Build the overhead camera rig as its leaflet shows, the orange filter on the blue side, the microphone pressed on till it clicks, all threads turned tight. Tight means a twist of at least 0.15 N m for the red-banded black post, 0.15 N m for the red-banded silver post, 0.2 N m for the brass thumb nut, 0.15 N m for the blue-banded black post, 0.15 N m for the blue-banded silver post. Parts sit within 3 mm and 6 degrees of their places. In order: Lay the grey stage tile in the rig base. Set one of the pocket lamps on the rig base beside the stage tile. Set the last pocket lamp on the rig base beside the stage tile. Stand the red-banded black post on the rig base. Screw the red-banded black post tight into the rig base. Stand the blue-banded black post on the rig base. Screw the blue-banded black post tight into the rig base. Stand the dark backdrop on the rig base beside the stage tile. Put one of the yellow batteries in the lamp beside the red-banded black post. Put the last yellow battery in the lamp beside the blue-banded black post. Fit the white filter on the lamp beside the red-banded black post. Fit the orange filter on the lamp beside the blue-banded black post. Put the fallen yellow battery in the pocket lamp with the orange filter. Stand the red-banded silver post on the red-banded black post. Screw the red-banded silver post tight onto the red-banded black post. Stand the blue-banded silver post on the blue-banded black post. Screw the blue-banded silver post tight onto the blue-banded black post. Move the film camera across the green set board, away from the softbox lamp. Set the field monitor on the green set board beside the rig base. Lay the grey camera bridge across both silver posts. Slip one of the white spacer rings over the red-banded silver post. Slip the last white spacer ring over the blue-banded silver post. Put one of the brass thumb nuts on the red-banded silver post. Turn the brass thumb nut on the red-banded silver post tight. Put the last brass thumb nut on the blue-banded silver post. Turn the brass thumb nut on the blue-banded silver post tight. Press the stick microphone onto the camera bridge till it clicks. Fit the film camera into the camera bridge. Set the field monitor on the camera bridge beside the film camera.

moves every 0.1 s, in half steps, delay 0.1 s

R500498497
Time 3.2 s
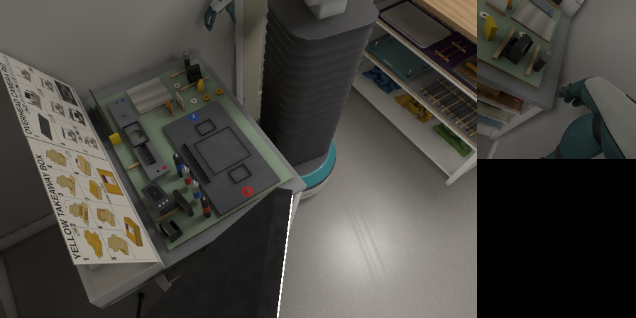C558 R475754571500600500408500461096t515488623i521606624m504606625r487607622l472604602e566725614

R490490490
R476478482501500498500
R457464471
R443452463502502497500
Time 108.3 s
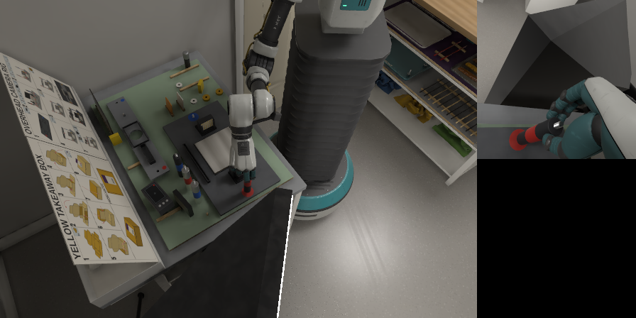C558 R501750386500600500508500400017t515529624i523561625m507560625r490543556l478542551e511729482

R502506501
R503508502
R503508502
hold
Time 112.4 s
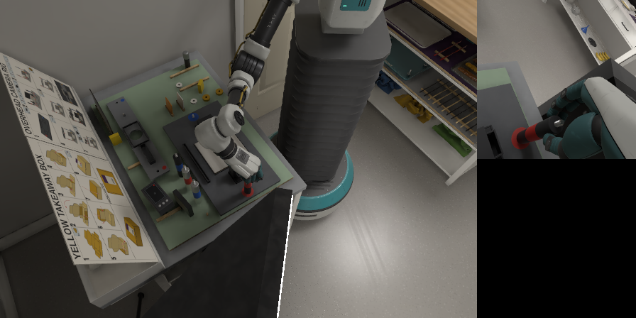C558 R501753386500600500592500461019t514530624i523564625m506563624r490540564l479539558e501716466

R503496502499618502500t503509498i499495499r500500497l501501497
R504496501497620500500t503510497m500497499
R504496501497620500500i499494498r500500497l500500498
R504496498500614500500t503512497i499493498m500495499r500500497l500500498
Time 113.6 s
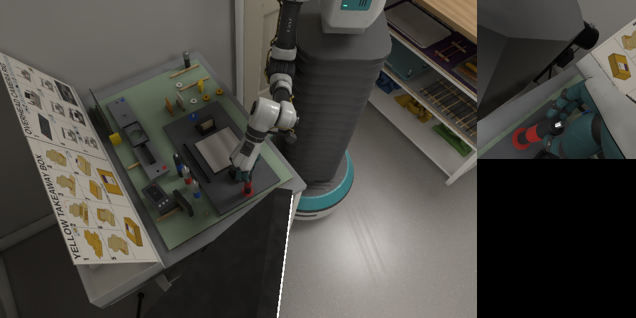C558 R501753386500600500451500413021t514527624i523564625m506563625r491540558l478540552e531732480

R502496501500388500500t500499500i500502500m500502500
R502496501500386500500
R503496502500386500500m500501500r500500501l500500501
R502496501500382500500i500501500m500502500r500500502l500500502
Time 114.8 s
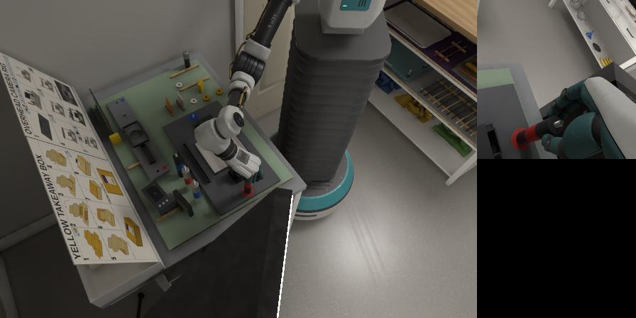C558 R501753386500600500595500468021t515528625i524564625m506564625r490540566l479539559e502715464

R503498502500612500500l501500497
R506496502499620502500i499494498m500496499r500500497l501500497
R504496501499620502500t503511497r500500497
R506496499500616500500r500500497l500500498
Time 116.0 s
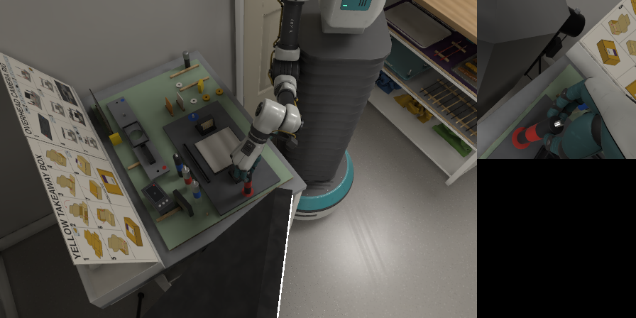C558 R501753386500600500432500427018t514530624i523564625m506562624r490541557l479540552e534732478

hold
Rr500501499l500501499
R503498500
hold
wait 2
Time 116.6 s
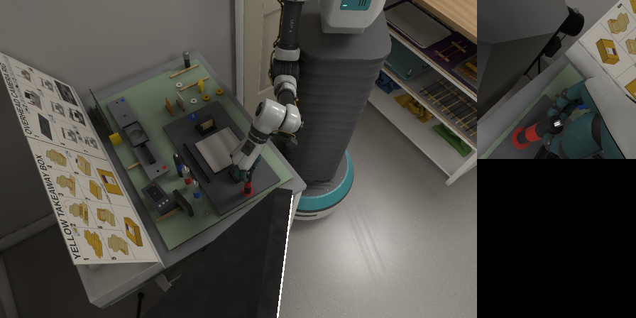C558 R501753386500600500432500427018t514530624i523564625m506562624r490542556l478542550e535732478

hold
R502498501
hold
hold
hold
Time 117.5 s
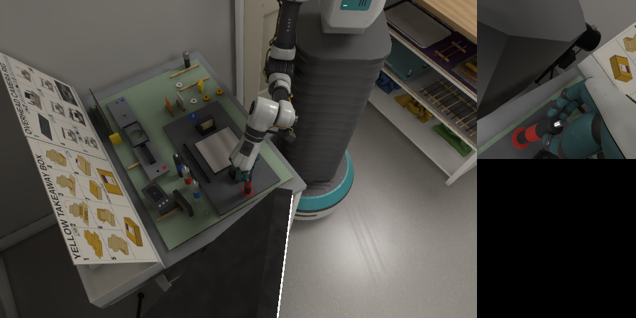C558 R501753386500600500454500411020t515528624i523564625m506562624r490542556l478542550e530733480

R503496500500388500500
R503496500500388500500i500501500
R502496501498386499500
R502494501498382499500
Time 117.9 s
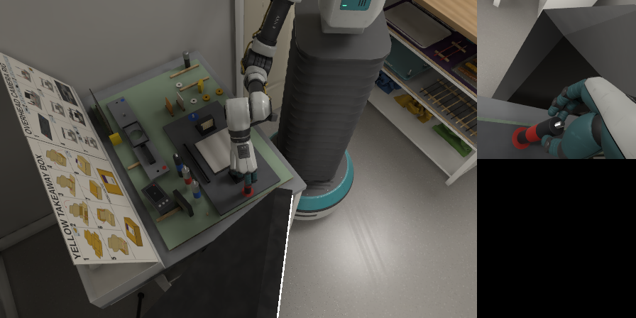C558 R501753386499600501528501404025t515526624i523567625m506566624r490542556l478542550e510729483

R502494501500380497500
R502494501501378498500t500503500m500500501r500498507l501498506
R502494501500398497500t500504500i500497500m500498501r500498510l501497509
R504496501500432497500m500497501
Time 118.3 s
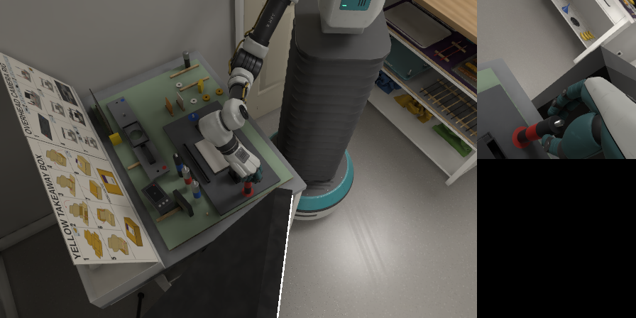C558 R501753386500600500589500455023t516528624i523567625m506566625r490541560l479540554e500718471

R503496502500474500500t499500500i500497500
R502496504500512500500t499504499i500501500m500500499
R499498504500556500500t500509498i500499500m500498499r500500498l500501498
R500498503502592501500t501514496i499496499m500496498r500500497l501500497
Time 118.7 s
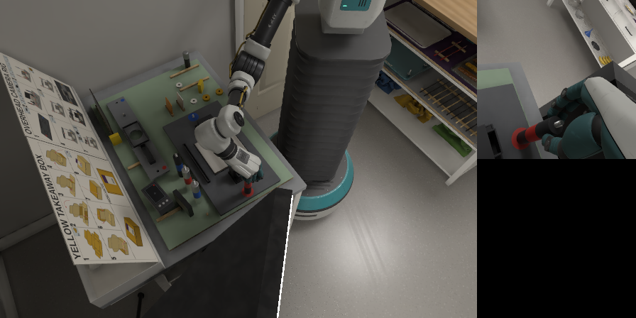C558 R501753386500600500594500465021t515529624i524565625m506564625r490540566l479539559e502715465

R503498502502614501500t502510497r500500497l501500497
R506496502500620500500t502510497i499495498m500495498r500500497l501500498
R504496501497620500500r500500497l500500498
R504496501499616502500t503511497i499494498m500495498r500500497l500500498
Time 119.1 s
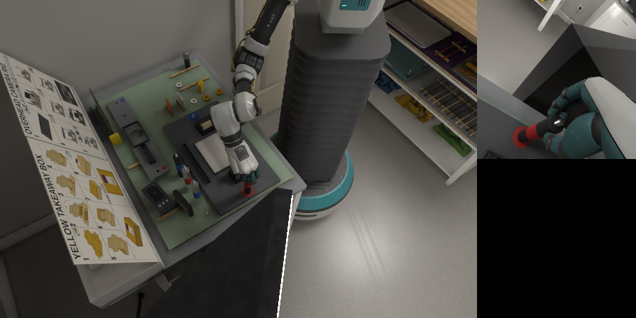C558 R501753386500600501544501410018t514531624i523565625m506563624r490540562l479539556e502724480

R504496498499614502500r500500497l500500498
R504496498500616500500
R503496500499610502500i500495499r500501498l500501498
R503496500500600503500
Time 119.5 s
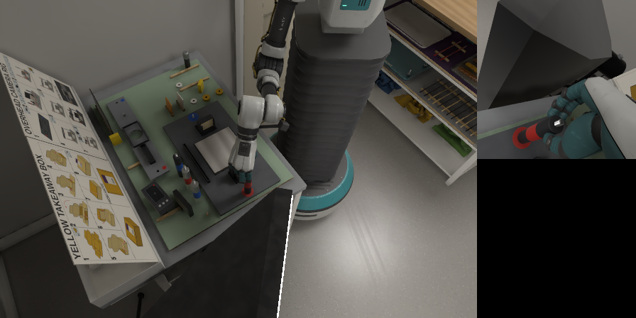C558 R501753386501600500468500405018t515530624i523564625m506563624r490540559l479539553e520732483

R502496497500560503500t502507498i500497499m500498499r500500499
R502496497502496501500t500501500i499500500m500499500r500499501l500499501
R501496498502438501500t500498500i499502500m500502500
R500496500500404500500t501498500i500503500m500503500
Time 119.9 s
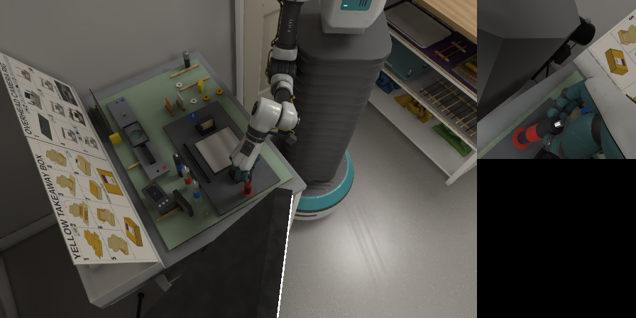C558 R501753386500600500446500416020t514529624i523564625m506563624r491540558l479539553e531732479

R502496501500390500500
R502496501500386500500i500499500
R503496500498386499500i500499500
R503496500498384499500t500499500i500500501m500501500r500500502l501500502
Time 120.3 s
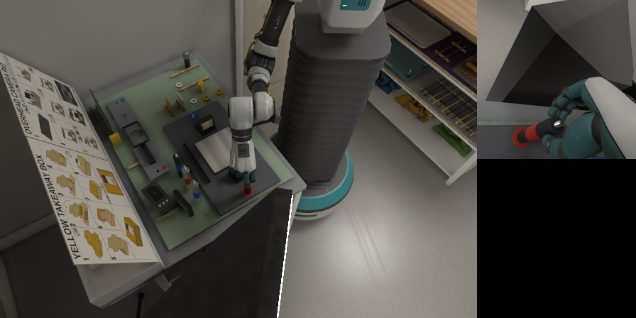C558 R501753386500600501517501401023t515527624i523566625m506566624r491540559l478539553e512730483

R502494501498382499500i500501500l500500503
R502494501500378500500i500501500m500501501r500500502
R502494501498384499500t500504500i500496500m500497501r499501506l500500505
R504494501500410497500i500497501
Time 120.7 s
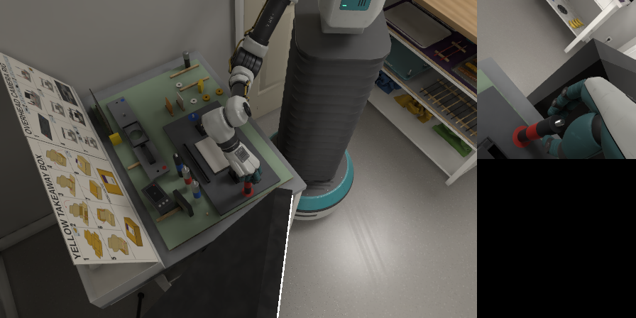C558 R501753386499600500583501445025t515527624i523566625m507567625r491540561l478539556e500720474

R504496501500448497500t500501500i500499500m500499500
R503496502500490500500t500503499m500500499r501500500l501500500
R502496504500528500500t501508498i500498499m500498499r500500497l501500497
R500496503502572501500t501512496i499496498m500496498
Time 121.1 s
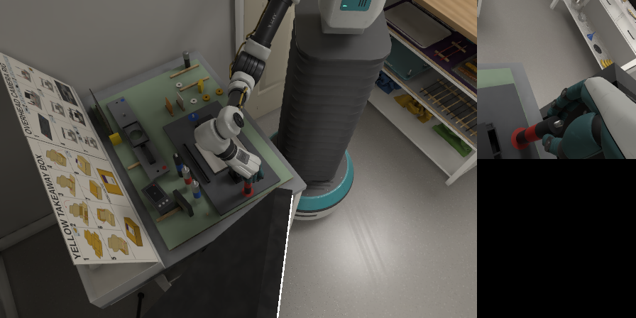C558 R501753386500600500595500470021t515528624i523565625m506564625r490540566l479539559e502715464

R500498503502604501500t501511497r500500497l501500497
R503496502500618500500t502511498i499494499m499495499r500500497l501500497
R504496501498620499500t502510498
R506496499498616499500r500500497l500500498
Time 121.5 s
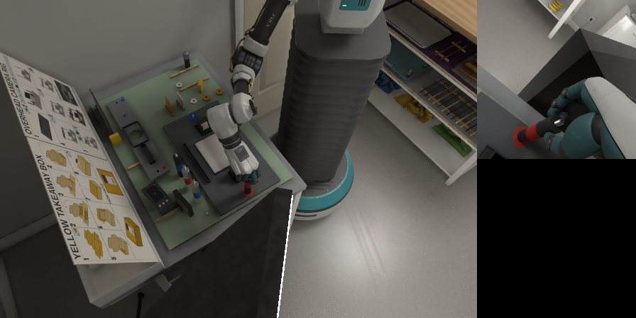C558 R501753386500600500554500416018t514531624i523565625m506564625r490540561l479539555e501722478

R503496500500614500500t502511497m500495498l500500498
R503498500502614501500r500501497l500501498
R503498500502614501500
R504496498500604503500
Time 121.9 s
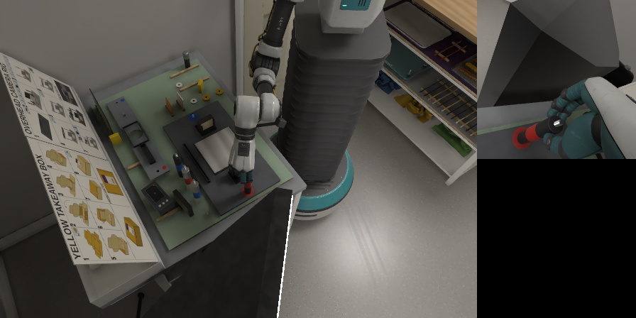C558 R501753386501600500479500402018t514530624i523564625m506563624r490541558l479540553e517731484

R503496500500590503500t502510498m500496499r500501499l500501499
R501496498502534501500t501504499i500498499m500499499
R501496498502470501500t500499500i500501500m500501500r500500501l500500501
R501498498502420501500t501498500i500503500m500503500r500499501l500499501
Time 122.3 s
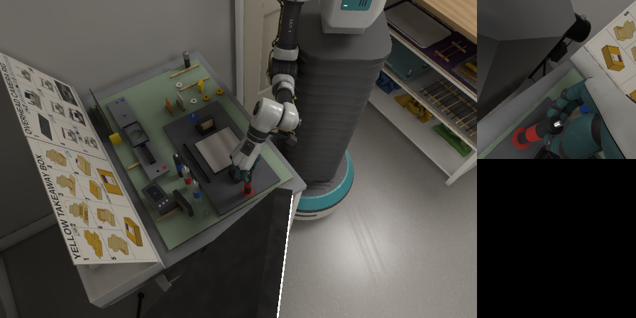C558 R501753386500600500440500420019t514529624i524564625m506563624r490542557l479541552e533732479

R502498501502396501500t500498499i500504500m500504500
R502498501500386500500
R502496501500386500500m500501500
R503496502500384500500t500499500
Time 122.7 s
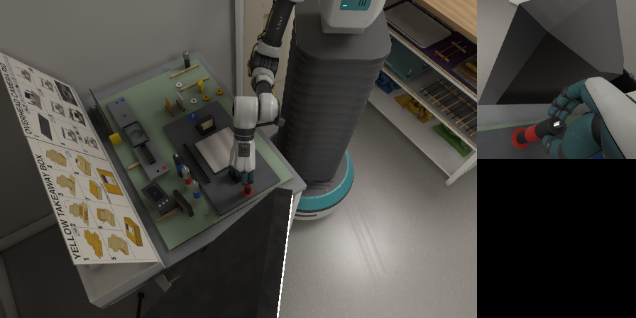C558 R501753386500600500505500400026t514526624i524567625m506567624r491541558l478540553e516731483

R504496501501382498500m500501500r500500502l500500502
R503496500501380498500m500501501r500500504l500500503
R502496501500378497500m500501501
R502494501500394497500t501503501i500496501m500496501r499500506l501499505
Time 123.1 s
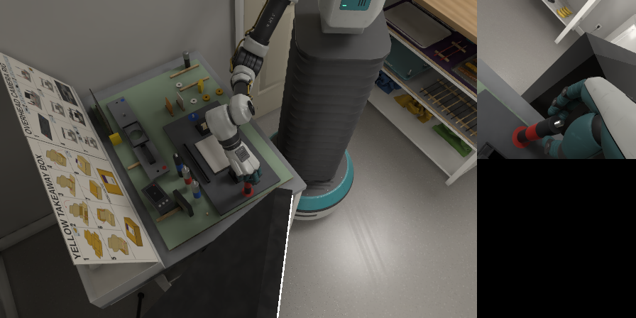C558 R501753386499600500576501434027t514526624i524568625m506568625r491540561l478540555e501722477

R504494501500424497500i500496500
R504494501501456498500t501504501i500496500m500496500r500500503
R504496505500480500500t500502499m500499499
Rt500507498i500496499m500497498r500500498l500501499
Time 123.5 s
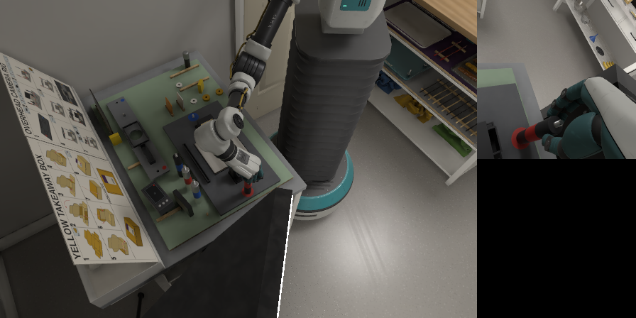C558 R501753386500600500597500476021t515528625i524564626m506563626r490540566l479539559e502714463

Rt501511497i499494498m500496498r500500497l500500497
R502496501t502512497i499494498m500495498r500500497l501500497
R502496501500504500500t502512497i499493498m500494498r500500497l501501497
R502496501500516500500r500500497l501501498
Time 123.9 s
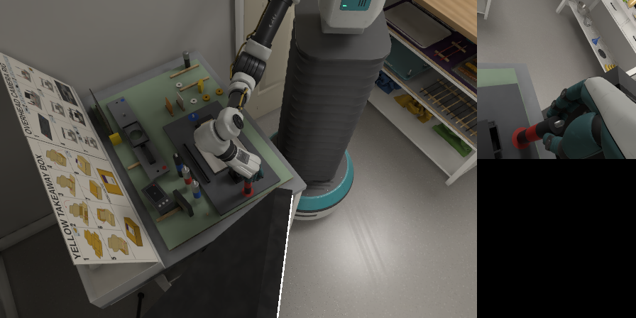C558 R501753386500600500597500477018t515530624i524563625m506563625r490540563l479539557e502714462

R502496501500536500500r500500497l500500498
R500496503500570500500r500500497l500500498
R500496503500600500500
R502496504500616500500r500501497l500501498
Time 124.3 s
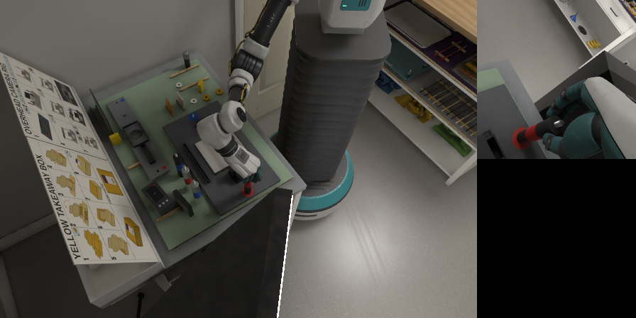C558 R501753386500600500584500446018t515530624i524563625m506562625r490540559l479540554e500717469

R503498502500622500500
R504498501499618502500
R503496500499614502500r499501499l500501499
R503496500502612501500
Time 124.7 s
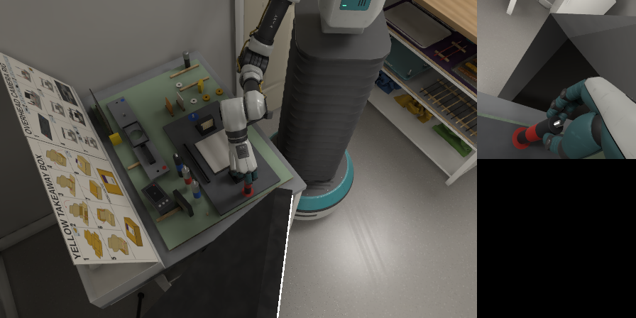C558 R501753386500600500519500402018t515530624i524563625m506562625r490541557l479541552e506727483

R503496500502614501500
R503496500502606501500t502511497r500501499
R503496500500592503500t502510498i499495499m500496499
R503496500500540503500t501504499i499498499m500498499
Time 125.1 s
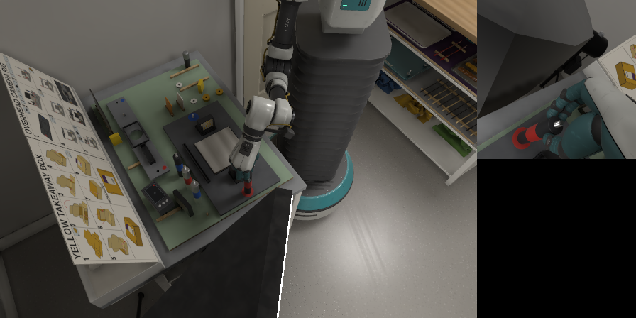C558 R501753386501600500448500415018t515530624i524563625m506562625r490542556l478542551e527733481

R503496500502476501500t500500499i500501500m500501500r500499500
R500498500502424501500t500498500i500503500m500503500
R502496501500398500500t500497500i500504500m500504500
R502496501500390500500
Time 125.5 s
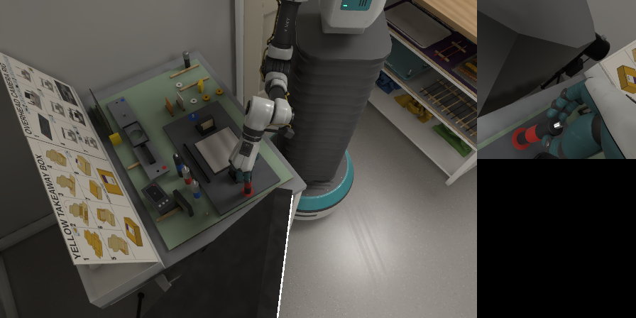C558 R501753386500600500466500406023t515527624i524565625m506564625r490541556l478542551e527732481

R503496502500388500500m500502500
R503498502500386500500i500501500m500502500r500499504l500499501
R504498501501382498500i500501500r500499503l501498505
R503496500500380497500r500499507l500499504
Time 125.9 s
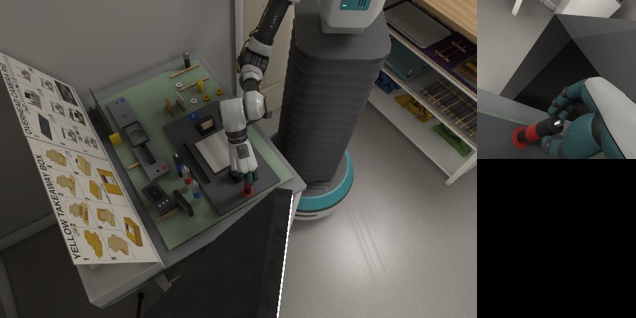C558 R501753386499600500541501409027t515525624i524567625m506567625r490541558l478541552e506727483

R503494500500378497500l500499502
R502494501498390499500t500505500i500496500m500496500r500500505l500499505
R504496501500420497500l501499504
R506498502501460498500t500505500i500495500m500496500
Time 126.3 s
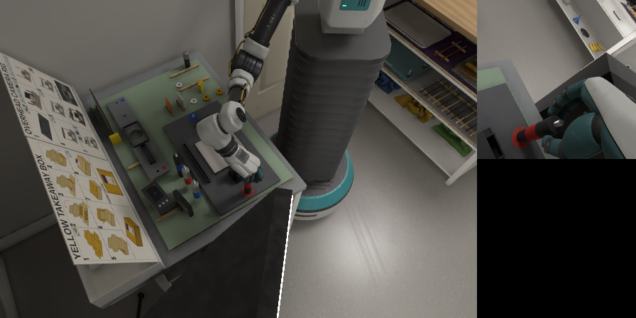C558 R501753386500600499593500464023t515528624i524566625m506566625r490540565l478539558e501717468

R505496504500502500500t500503499i500499500m500499500
R502496504500542500500t501509498i499498499m500498499r500501498l500501498
R502498504500582500500t501513496i499496498m500497498r500500497l501500497
R503498502502608501500i499495498m500496498r500500497l501500497
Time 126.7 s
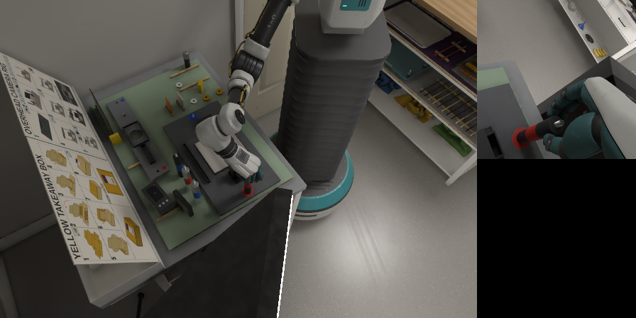C558 R501753386500600500590500456019t514530624i524564625m506563625r490541564l479539558e501716467

R504496501500620500500t503512497i499493499m500495499r500500497l501500498
R506496499500622500500r500500497l500500498
R504496501497618500500t503511497r500500497l500500498
R504496501499614502500r500500497l500500498
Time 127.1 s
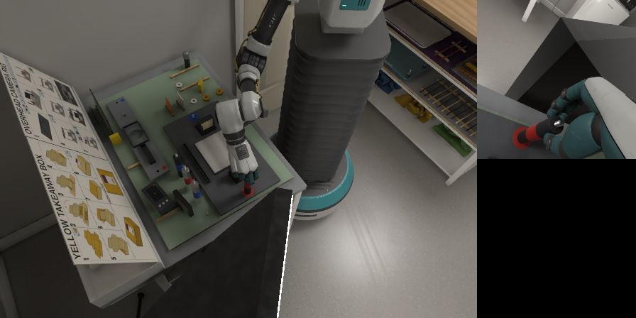C558 R501753386500600501530500405018t514530624i523563625m506563625r490540561l479539555e504726482

R503498500500612500500
R503498500502612501500i499495498r500501498l500501498
R503496500502602501500
R504496498500576503500t502508498i500497499m500498499
